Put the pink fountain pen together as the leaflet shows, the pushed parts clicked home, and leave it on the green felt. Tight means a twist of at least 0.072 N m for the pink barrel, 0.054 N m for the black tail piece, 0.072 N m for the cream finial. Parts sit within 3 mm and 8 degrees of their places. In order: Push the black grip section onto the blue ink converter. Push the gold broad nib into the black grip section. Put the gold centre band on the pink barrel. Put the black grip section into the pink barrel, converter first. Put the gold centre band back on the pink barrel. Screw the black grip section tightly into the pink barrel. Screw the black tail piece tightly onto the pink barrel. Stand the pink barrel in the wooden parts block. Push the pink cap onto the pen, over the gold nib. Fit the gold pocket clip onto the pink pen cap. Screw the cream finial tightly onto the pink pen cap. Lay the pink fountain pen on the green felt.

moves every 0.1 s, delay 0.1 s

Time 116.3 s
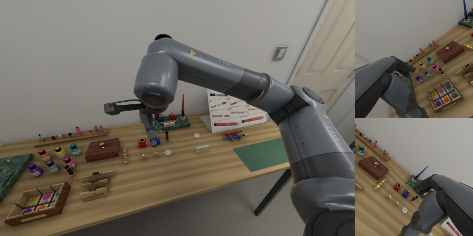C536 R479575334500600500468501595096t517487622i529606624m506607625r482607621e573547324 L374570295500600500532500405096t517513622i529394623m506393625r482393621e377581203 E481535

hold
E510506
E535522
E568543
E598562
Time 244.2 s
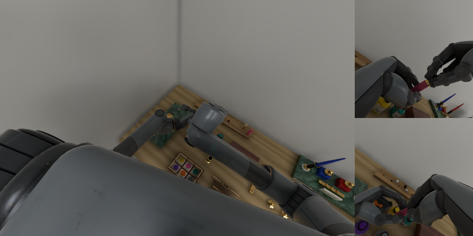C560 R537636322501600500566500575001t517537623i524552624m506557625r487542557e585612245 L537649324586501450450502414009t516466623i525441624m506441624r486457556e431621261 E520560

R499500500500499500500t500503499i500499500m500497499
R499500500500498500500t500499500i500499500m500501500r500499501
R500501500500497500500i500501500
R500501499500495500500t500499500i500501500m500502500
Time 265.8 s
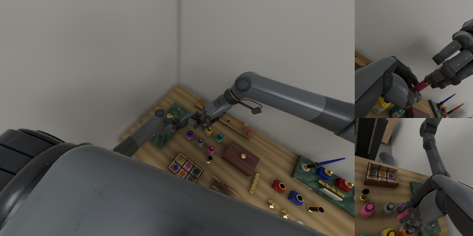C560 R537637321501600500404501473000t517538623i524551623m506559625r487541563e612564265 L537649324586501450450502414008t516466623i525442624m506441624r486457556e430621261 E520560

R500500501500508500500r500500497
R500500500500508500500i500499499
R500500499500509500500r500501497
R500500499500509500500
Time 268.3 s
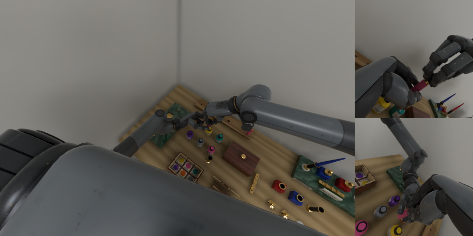C560 R537637320501600499407501537000t516539623i524551623m506559625r486542556e619562254 L537649324586501450450502414008t517466623i525441624m506441624r486457556e431621261 E520560

hold
Ri500499500
hold
R500501500500501500500
R500501499500507500500
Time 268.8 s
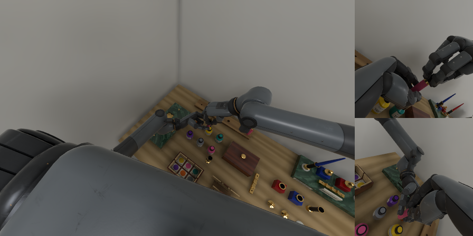C560 R537637320501600500409501542000t516539623i524551623m506559625r486542556e620563253 L537649324586501450450502414008t517466623i525441624m506441624r486457556e431621261 E520560

R500500499500512500500
R500500499500509500500
hold
hold
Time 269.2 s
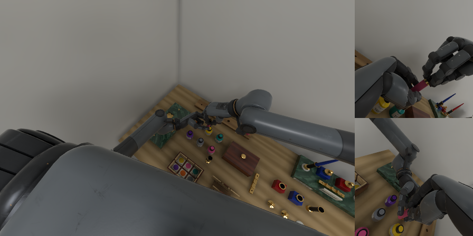C560 R536637320500600500415500553000t516539623i524551623m506560625r486542556e620565250 L537649324586501450450502414008t517466623i525441624m506441624r486457556e431621261 E520560

R500501500500508499500t503514495m500486493
R499501500500515499500t504515495m500485493
R499501499500511500500t504516494
R500500499
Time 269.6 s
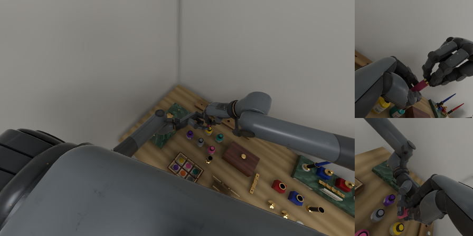C560 R536637320501600500421501562000t516539623i524551623m506559625r486542556e620567248 L537649324586501450450502414008t517466623i525441624m506441624r486457556e431621261 E520560

hold
hold
hold
hold
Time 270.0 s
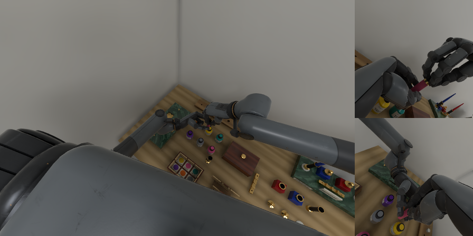C560 R536637320500600500423500564000t517539623i524551623m506560625r486542556e620568248 L537649324586501450450502414008t517466623i525441624m506441624r486457556e431621261 E520560

R500500499500506500500
R500501499500511500500
R500501500500508500500
hold
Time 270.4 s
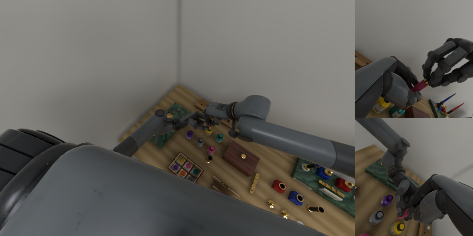C560 R536637320500600500429500570000t517539623i524551623m506560625r486542556e620571247 L537649324586501450450502414008t517466623i525441624m506441624r486457556e431621261 E520560

R500500500499501499500
hold
hold
Rt502512496i500499500m500488494
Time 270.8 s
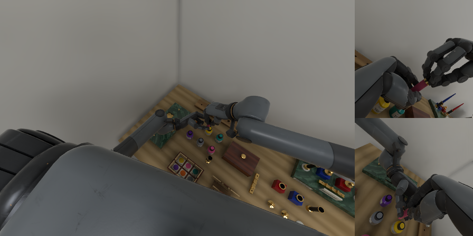C560 R536637320501600500430501572000t517539623i524551623m506560625r486542556e620571247 L537649324586501450450502414008t517466623i525441624m506441624r486457556e431621261 E520560

R500501499t501504499i500499500m500496498
Rt500499500i500501500m500501500
Rt500499500i500502500
Rt501498500i500503500m500502500
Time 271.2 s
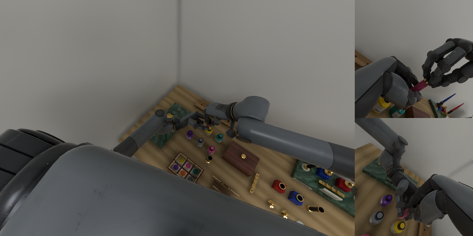C560 R536637320501600500431501572001t516538623i524551623m506560625r486542556e620571247 L537649324586501450450502414008t517466623i525441624m506441624r486457556e431621261 E520560

Rt501498500i500503500m500502500
Rt501494500i501508501m500506500r500499502
Rt500492500i501512501m500509500r500499505
Rt500492500i501511501r500499505
